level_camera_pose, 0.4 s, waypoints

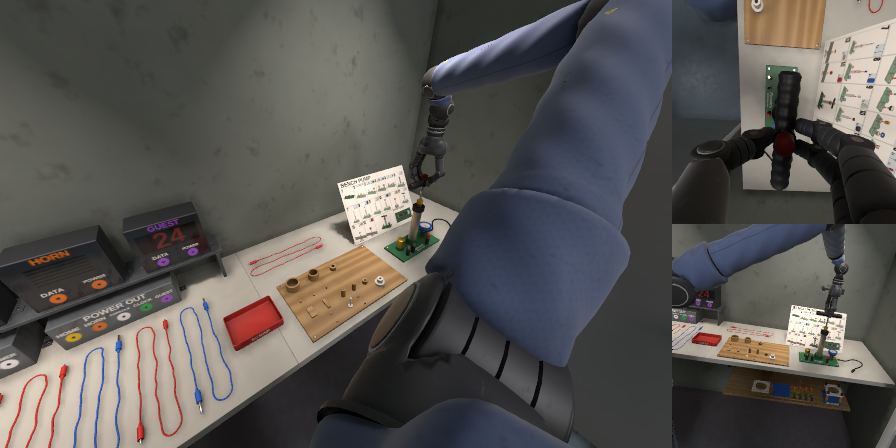R 353 385 896, -1 100 2, -59 -2 81, 21, tips 0 -22 176, 15 22 178, -15 21 177. Base. Head -57 33. Camera 700, 0 55 83, 100 0 0
R588596474499600502441498581021t500500500i500500500m500500500 B500500500 E500500

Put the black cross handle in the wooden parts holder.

R588582474499600502441498581006t500532484i500474489m500476490
